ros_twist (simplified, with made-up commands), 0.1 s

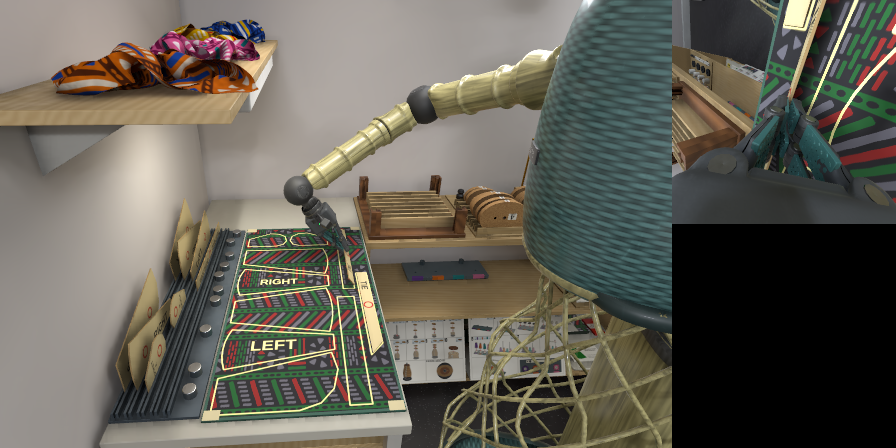R 613 -324 823, -55 -17 -82, 78 25 -57, 2. Base. Camera 374 756 1490, 21 -86 -47, -97 -24 1

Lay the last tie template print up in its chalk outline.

twist: {linear: {x: -0.001, y: 0.005, z: -0.035}, angular: {x: 0.00, y: 0.00, z: 0.00}}
gripper: {position: 0.000}
cmd_vel: {linear: {x: 0.000, y: 0.000}, angular: {z: 0.00}}
